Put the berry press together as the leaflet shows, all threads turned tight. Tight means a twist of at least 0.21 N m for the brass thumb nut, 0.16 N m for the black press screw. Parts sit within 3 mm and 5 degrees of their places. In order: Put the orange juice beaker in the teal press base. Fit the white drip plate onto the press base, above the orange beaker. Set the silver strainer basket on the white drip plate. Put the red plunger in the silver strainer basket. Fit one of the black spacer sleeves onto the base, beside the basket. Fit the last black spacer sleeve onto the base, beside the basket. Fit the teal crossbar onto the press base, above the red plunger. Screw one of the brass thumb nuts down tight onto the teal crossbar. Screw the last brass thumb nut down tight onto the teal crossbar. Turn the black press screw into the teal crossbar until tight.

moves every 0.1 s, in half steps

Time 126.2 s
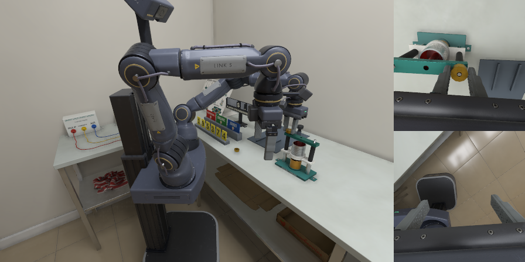C526 R542573366500600500493500400110e463513372 L601604447500600500453500588029e546548502

L498500501500506500504
hold
hold
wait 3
L497500502500544500500
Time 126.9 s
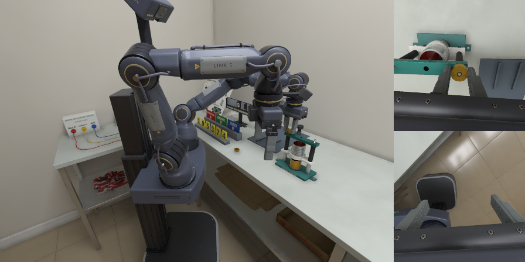C526 R542574366500600500493500400110e463513372 L601604447500600500456500590029e546548502

L497500502500588500500
L498498501500608500504e511520507
L498498501500604500500
L498498501500568500500
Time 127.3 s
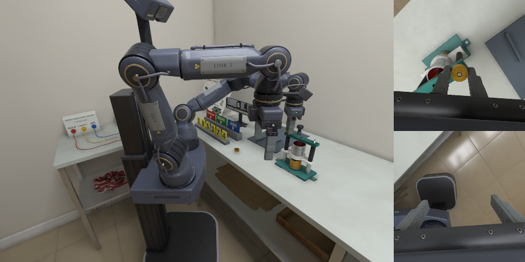C526 R542574366500600500493500400110e463513372 L601604447500600500526500597030e547551504

L498498501500528500500
hold
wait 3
L498498501499500498510
L498498501499500498509
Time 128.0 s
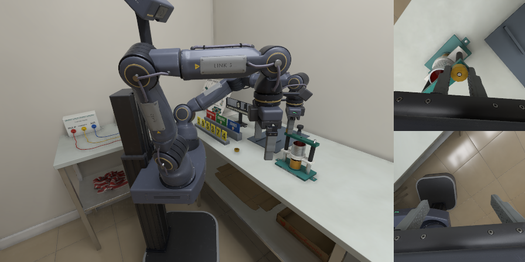C526 R542573366500600500493500400110e463513372 L601604447500600500531500595029e547551504

hold
hold
hold
hold
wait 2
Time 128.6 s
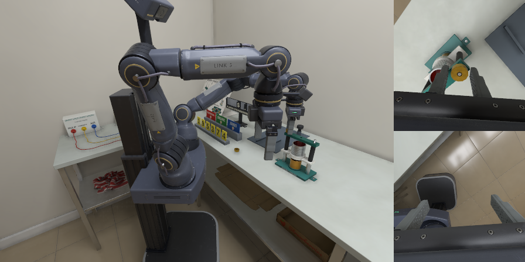C526 R542574366500600500493500400110e463513372 L601604447500600500531500595038e547551504

L497476502
L495452503
L491430505500492500500
L482430513501478502500
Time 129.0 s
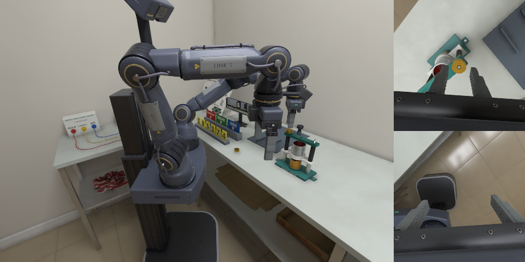C526 R542574366500600500493500400110e463513372 L600596447500600500529500596038e546548503

L459468526500450500500
L437520539500422500508
L423558551500404500500e461466585
L417572552500396500500
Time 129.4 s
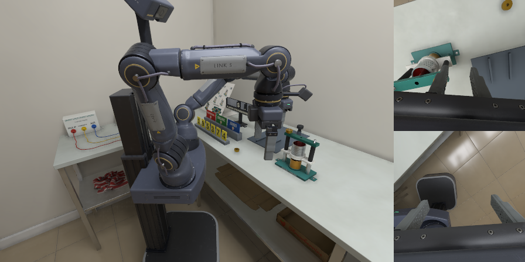C526 R541573366500600500493500400110e463513372 L587599455500600500471500596038e539540514

L414578552500394500500
L413578553498392501500
L414576552498394501500
L414578552501394502500
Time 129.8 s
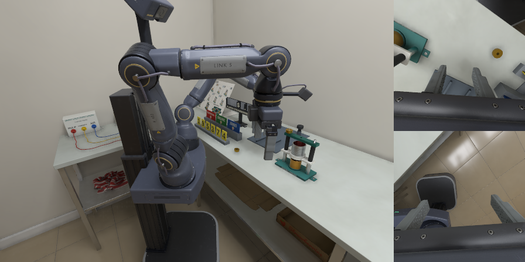C526 R541573366500600500493500400110e463513372 L570616466501600500412501548046e527532525

L412580551501390502500
L414578552500392500500
L414578552500392500500
L421574548498400501500
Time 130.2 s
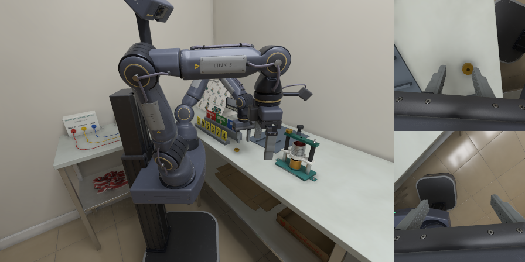C526 R541573366500600500493500400110e463513372 L552633477500600500404500473046e517525526

L443564533498430501500e499500498
L469550518501462502500
L490526506
hold
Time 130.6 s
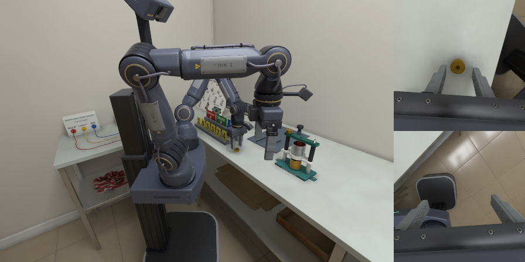C526 R542574366500600500493500400110e464513372 L546641480500600500414500450046e519526526

L497498499500500500500
hold
L498502501
L502512503
L503524505
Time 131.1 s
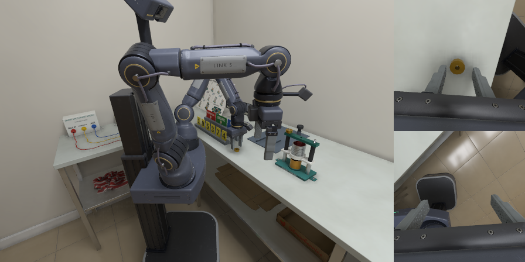C526 R542573366500600500493500400110e463513372 L546642480500600500414500450046e519526525

L502530503
L500530500
L498518501
L498508501
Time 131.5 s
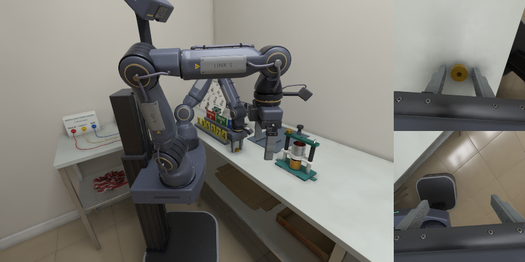C526 R542574366500600500493500400110e463513372 L547648480499600500414500450046e524529524

L498500501
L498498501499500498479
hold
hold
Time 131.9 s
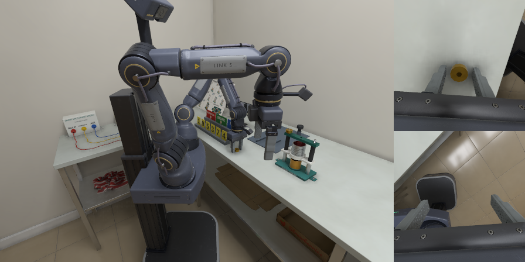C526 R542573366500600500493500400110e463513372 L547648481500600500414500450046e524529524

hold
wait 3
L498500501500500500494
hold
hold
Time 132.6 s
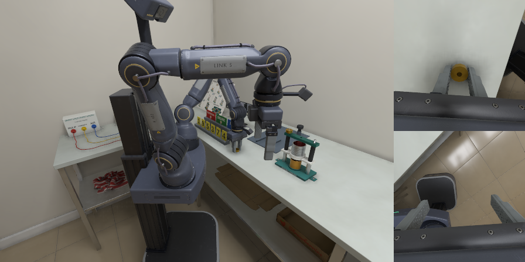C526 R542573366500600500493500400110e463513372 L547648481500600500414500450029e524529524

L498468501
L500434500
L497414499
L496420500
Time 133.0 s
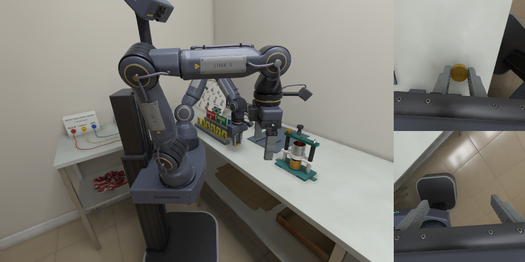C526 R541573366500600500493500400110e463513372 L547635480500600500414500450029e515524527

L498448501
L500478500
hold
hold
hold
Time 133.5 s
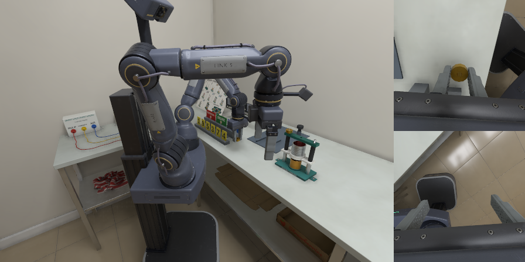C526 R542574366500600500493500400110e464513372 L547631480500600500414500450029e510522528

hold
hold
L499500498
hold
L498500501
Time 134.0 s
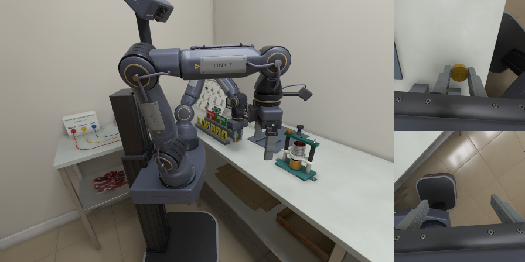C526 R542573366500600500493500400110e463513372 L547631480500600500414500449029e510522527

hold
hold
B499499496
B497496486
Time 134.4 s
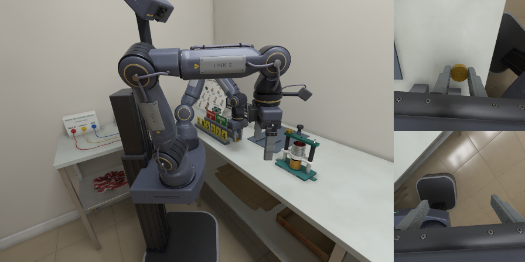C526 R541573365500600500492500400110e463513371 L547631480500600500413500450029e510522527

B494492471
B490488455
B487485443
B484483433
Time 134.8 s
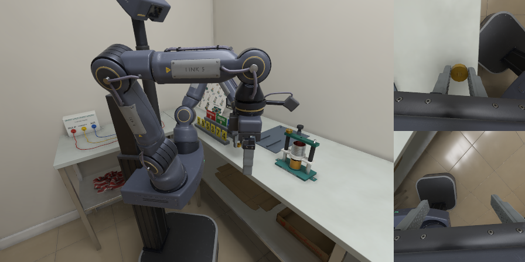C526 R523573349500600500479500402110e449513367 L545631462500600500407500463029e515522516

B483482428
B483481427
B483481427
B484482432
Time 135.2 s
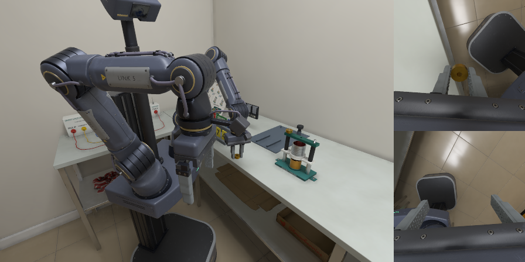C526 R492574330500600500459500409110e424513363 L537631436500600500401500483029e519522495

B486485442
B489488453
B493492469
B497496484
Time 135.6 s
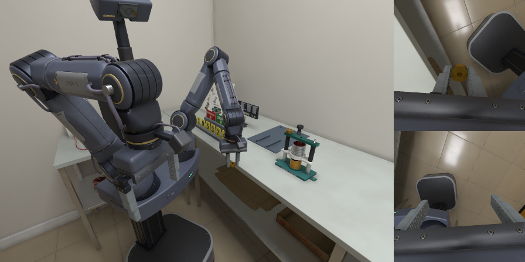C526 R473574323500600500448500415110e407513364 L530631422500600500400500495029e520522481

L501500502 B500501490
B502506483
B504512468
B506517453
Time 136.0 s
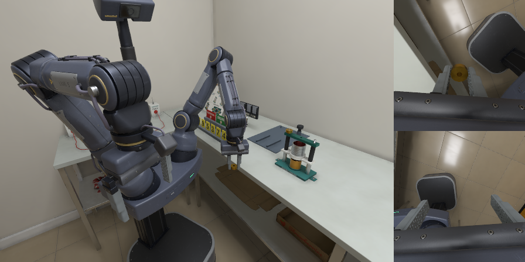C526 R469574323500600500444500417110e405513367 L531631418500600500400500500029e524522478

B508521442
B509524432
B510526426
B510526427
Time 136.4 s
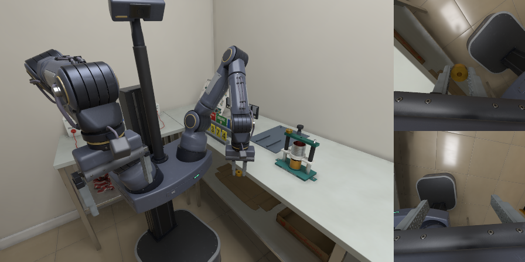C526 R455573325500600500429500429110e400513380 L535631407500600500402500519029e538522467

B510526429
B508523436
B507520444
B505514458
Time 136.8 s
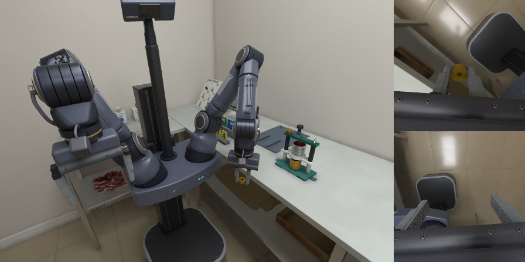C526 R441573330500600500416500445110e398513394 L536631394500600500408500539029e550522453

B504510471
hold
hold
hold
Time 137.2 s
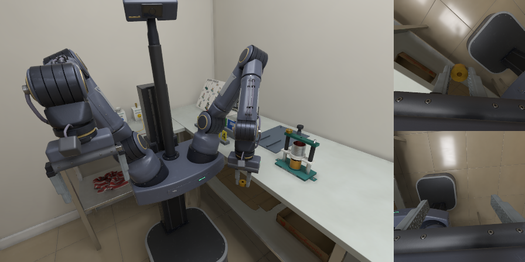C526 R439573331500600500414500448110e398513398 L535631392500600500409500542029e553522449

hold
hold
L516492495500482500500
L532484488500460500500
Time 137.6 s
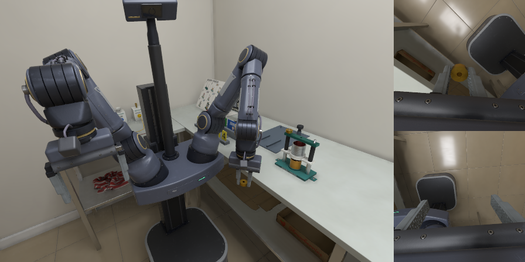C526 R439573331500600500414500448110e398513398 L537630391500600500406500534029e553522449

L555474480500430500500
L574466472500408500500
L582462467500398500500
L586460465499394498500
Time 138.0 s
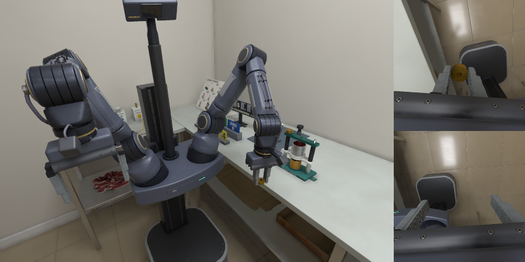C526 R439573331500600500414500448110e398513398 L550624386499600500402499478029e552521450

L585462467501394497500
L585460467500392500500
L583460468500394500500
L583462468499396498500
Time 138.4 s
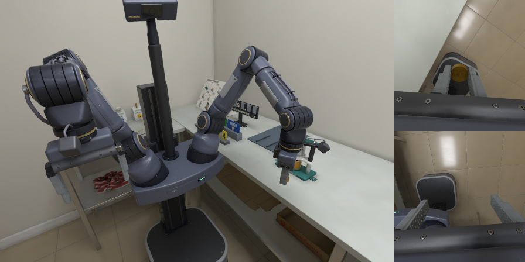C526 R439573331500600500414500448110e398513398 L568616378499600500445500416029e553522446

L584462470499392498500
L581462476500392500500e512516472
L573460502500394500500
L566460531499394498500
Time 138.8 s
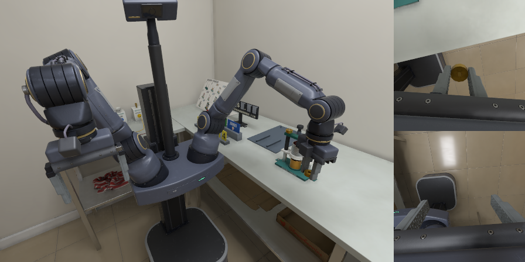C526 R439574331500600500414500448110e398513398 L585608374499600500521501402029e554524441

L555460556499396498500
L550460571500394500500
L549462578500392500500
L549462580502394499500
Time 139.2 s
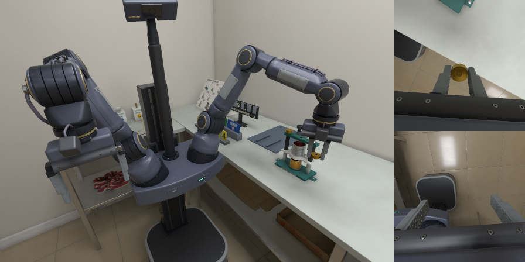C526 R439573331500600500414500448110e398513398 L598600390500600500588500453029e551521448

L548462579502396499500
L548460579500394500500
L549462578500394500500
L548462576500396500500
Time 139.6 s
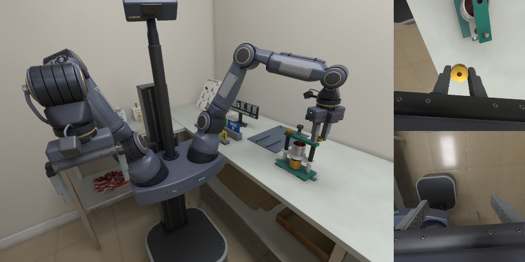C526 R439573331500600500414500448110e398513398 L609592406500600500596500527029e549519454

L546466575502400499500
L540476565502412499500
L524500542500442500500
L511520519500474500500
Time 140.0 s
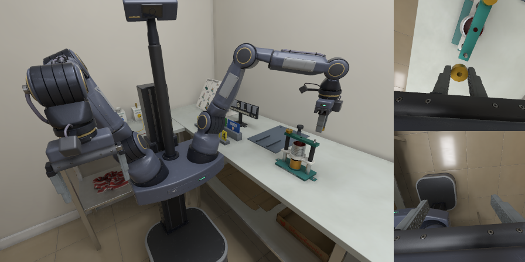C526 R439573331500600500414500448110e398513398 L616589417500600500569500572029e549518456

L501520506
hold
hold
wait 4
L497496499
